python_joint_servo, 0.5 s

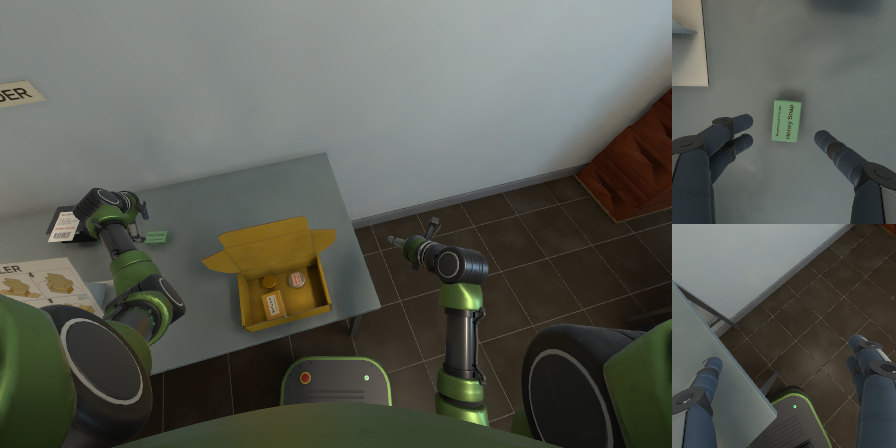R joints 6 -22 131 31 -72 95, 440 -223 198, 47 -21 -86, -37 -93 2, 126, tips 0 -75 145, 12 74 147, -12 74 147. L joints 42 28 62 22 -54 131, 562 628 102, -1 17 -99, 100 5 0, 64, tips 0 41 145, 12 -40 146, -12 -40 147. Torso joints 715. Base. Head 0 60. Camera 99 2 924, 50 0 -87, 0 -100 0
right.servo_j([0.100, -0.388, 2.290, 0.549, -1.261, 1.658])
right.gripper.move(0.126)
right.move_thumb(0.000, -0.075, 0.145)
right.move_index(0.012, 0.074, 0.147)
right.move_middle(-0.012, 0.074, 0.147)
left.servo_j([0.724, 0.482, 1.082, 0.377, -0.936, 2.282])
left.gripper.move(0.064)
left.move_thumb(0.000, 0.041, 0.145)
left.move_index(0.012, -0.040, 0.146)
left.move_middle(-0.012, -0.040, 0.147)
torso.move(0.715)
base.move(0.000, 0.000, 0.000)
head.move(-0.002, 1.048)

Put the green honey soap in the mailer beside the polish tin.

right.move_index(0.012, 0.074, 0.146)
right.move_middle(-0.012, 0.074, 0.146)
left.servo_j([0.717, 0.569, 0.725, 0.479, -0.687, 2.137])
left.gripper.move(0.051)
left.move_thumb(0.000, 0.032, 0.144)
left.move_index(0.012, -0.033, 0.145)
left.move_middle(-0.012, -0.032, 0.146)
